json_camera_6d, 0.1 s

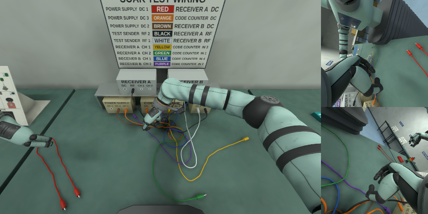R -40 94 562, -3 65 76, -83 40 -38, 8, tips 15 24 90, 15 54 92, 5 36 62. L -352 106 382, 12 40 91, -94 -25 24, 8, tips 15 -25 90, 14 -55 92, 5 -36 62. Base. Head 0 39. Camera 554, 0 -68 -73
{"right": {"position": [-0.040, 0.094, 0.562], "rotation": [0.552, 0.644, -0.529, -0.833, 0.404, -0.377], "gripper": 0.008, "thumb": [0.015, 0.024, 0.090], "index": [0.015, 0.054, 0.092], "middle": [0.005, 0.036, 0.062]}, "left": {"position": [-0.352, 0.106, 0.382], "rotation": [-0.320, 0.882, -0.345, -0.939, -0.249, 0.235], "gripper": 0.008, "thumb": [0.015, -0.025, 0.090], "index": [0.014, -0.055, 0.092], "middle": [0.005, -0.036, 0.062]}, "base": [0.000, 0.000, 0.000], "head": [0.000, 0.681]}

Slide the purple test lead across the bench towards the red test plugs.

{"right": {"position": [-0.039, 0.100, 0.568], "rotation": [0.551, 0.648, -0.526, -0.834, 0.399, -0.381], "gripper": 0.009, "thumb": [0.015, 0.024, 0.090], "index": [0.014, 0.054, 0.092], "middle": [0.005, 0.036, 0.061]}, "left": {"position": [-0.351, 0.106, 0.382], "rotation": [-0.321, 0.882, -0.345, -0.939, -0.250, 0.234], "gripper": 0.009, "thumb": [0.014, -0.025, 0.090], "index": [0.014, -0.054, 0.092], "middle": [0.005, -0.037, 0.062]}, "base": [0.000, 0.000, 0.000], "head": [0.001, 0.681]}
